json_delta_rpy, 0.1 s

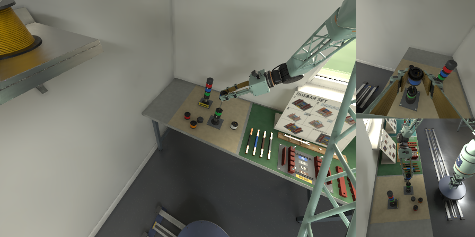R 799 319 288, -12 76 -64, 99 16 0, 48. Camera 48 247 873, 56 31 -77, 48 -87 0

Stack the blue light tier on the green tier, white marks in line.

{"arm": {"position": {"x": -0.1, "y": -1.2, "z": -1.3}, "rotation": {"roll": -0.1, "pitch": 0.0, "yaw": 0.8}, "grip": 0.23}}
